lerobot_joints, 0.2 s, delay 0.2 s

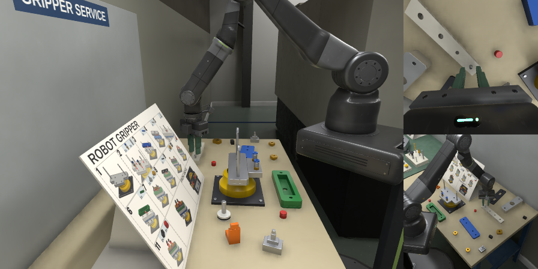R joints -47 61 83 0 36 -52, 464 341 832, 0 0 -100, -99 -17 0, 25. Torso joints 543. Base. Camera -294 848 1201, 77 -55 -32, -59 -81 -3
{"j1.pos": -47.3, "j2.pos": 60.9, "j3.pos": 83.1, "j4.pos": -0.3, "j5.pos": 36.0, "j6.pos": -52.2, "grip.pos": 23, "t1.pos": 543.1, "forward.pos": 0.0, "left.pos": 0.0, "turn_left.pos": 0.0}

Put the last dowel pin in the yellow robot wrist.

{"j1.pos": -47.2, "j2.pos": 63.2, "j3.pos": 82.7, "j4.pos": -0.3, "j5.pos": 34.1, "j6.pos": -52.2, "grip.pos": 23, "t1.pos": 543.1, "forward.pos": 0.0, "left.pos": 0.0, "turn_left.pos": 0.0}
